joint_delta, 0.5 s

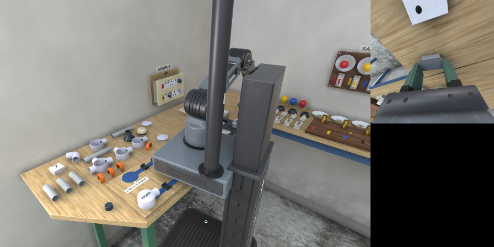R joints 99 58 75 0 46 14, -27 -547 32, 0 0 -100, 92 -40 0, 46. Torso joints 577. Base. Camera -278 732 626, 44 -77 -46, -87 -50 0

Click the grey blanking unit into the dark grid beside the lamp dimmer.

R501477510500514499486 B500500500
